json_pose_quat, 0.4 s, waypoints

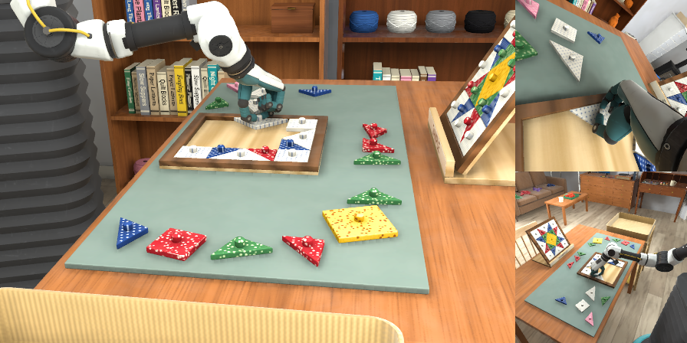R 540 -327 20, 0 0 -100, 88 47 0, 4, tips 18 32 106, 18 57 108, 6 44 68, -10 42 60, -21 40 54. Base. Camera 332 -1500 414, 15 91 -39, 98 -18 -3
{"arm": {"position": [0.540, -0.327, 0.020], "rotation": [0.001, 0.513, 0.858, 0.001], "gripper": 0.004, "thumb": [0.018, 0.032, 0.106], "index": [0.018, 0.057, 0.108], "middle": [0.006, 0.044, 0.068], "ring": [-0.010, 0.042, 0.060], "little": [-0.021, 0.040, 0.054]}, "base": [0.000, 0.000, 0.000]}

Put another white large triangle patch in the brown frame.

{"arm": {"position": [0.541, -0.327, 0.021], "rotation": [-0.003, 0.516, 0.857, -0.001], "gripper": 0.012, "thumb": [0.017, 0.025, 0.107], "index": [0.017, 0.063, 0.108]}}
